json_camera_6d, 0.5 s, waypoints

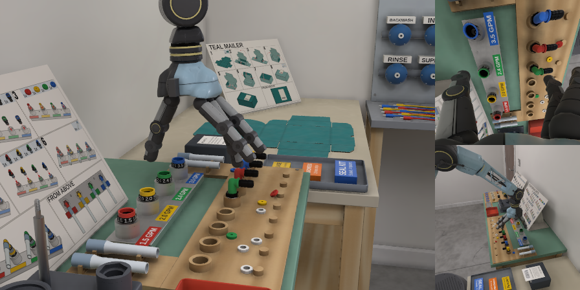R -47 17 973, 5 97 25, 92 5 -39, 152, tips 0 -92 176, 30 125 157, 0 90 178, -30 125 157. Camera 375, 0 -96 -28
{"arm": {"position": [-0.047, 0.017, 0.973], "rotation": [0.385, -0.248, 0.889, 0.922, 0.049, -0.385], "gripper": 0.152, "thumb": [0.000, -0.092, 0.176], "index": [0.030, 0.125, 0.157], "middle": [0.000, 0.090, 0.178], "ring": [-0.030, 0.125, 0.157]}}

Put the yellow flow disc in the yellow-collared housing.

{"arm": {"position": [-0.036, 0.018, 0.970], "rotation": [0.501, -0.233, 0.834, 0.864, 0.080, -0.497], "gripper": 0.125, "thumb": [0.000, -0.075, 0.176], "index": [0.030, 0.125, 0.157], "middle": [0.000, 0.071, 0.178], "ring": [-0.030, 0.124, 0.157]}}
